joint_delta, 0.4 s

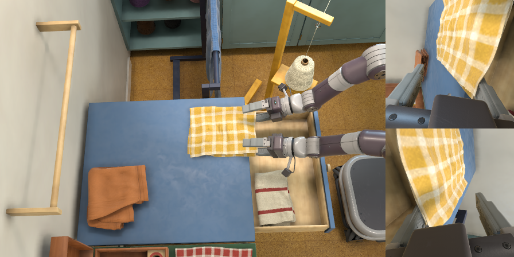R joints -2 54 35 62 3 -41 -91, 720 -179 831, 94 -1 -35, 35 0 94, 84. L joints -23 64 30 46 20 -31 -100, 732 -47 836, 92 -19 -33, -34 0 -94, 84. Torso joints 646. Base. Camera 897 489 2246, 2 -40 -91, -100 5 -5

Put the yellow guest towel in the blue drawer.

R500492507509500493501490 L498493508508499492503491 B500500500
